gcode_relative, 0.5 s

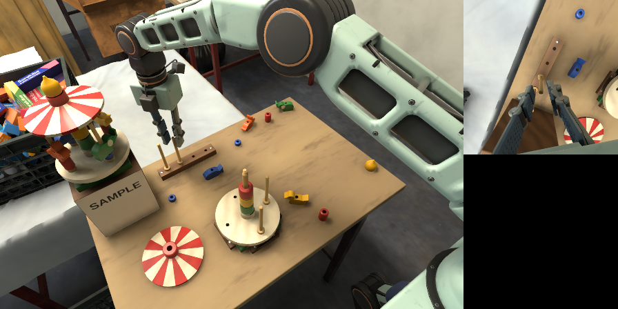R 668 211 126, 0 0 -100, -76 -65 0, 28. Base. Camera 105 330 656, 59 -31 -75, -53 -85 -7

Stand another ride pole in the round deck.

G91 G1 X-0.2 Y0.4 Z-5.3 A-0.2 B-0.3 C0.0 S0.0
